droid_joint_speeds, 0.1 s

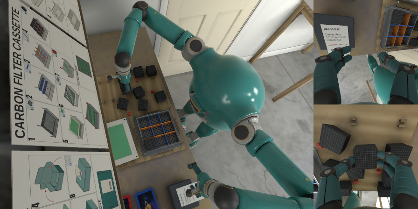R joints 107 87 -73 119 -80 85 -31, 451 -268 78, -1 1 -100, -5 -100 -1, 49, tips 0 -34 145, 12 33 146, -12 33 146. L joints 63 119 -22 123 -45 77 -64, 368 297 186, -1 -33 -94, -14 -93 33, 67, tips 0 43 145, 12 -42 147, -12 -42 147. Torso joints 374. Base. Camera 608 233 1004, -27 -33 -91, -90 42 11

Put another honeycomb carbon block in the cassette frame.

[0.42, -0.12, 0.04, 0.01, 0.24, 0.25, 0.28, 0.73, 0.000, 0.000, 0.000, 0.000, 0.000, 0.000, 0.000, 0.000, 0.000, 0.01, 0.00, 0.01, -0.01, 0.01, 0.01, 0.00, 0.47, 0.000, 0.000, 0.000, 0.000, 0.000, 0.000, 0.000, 0.000, 0.000, -0.004, 0.000, 0.000, 0.00]
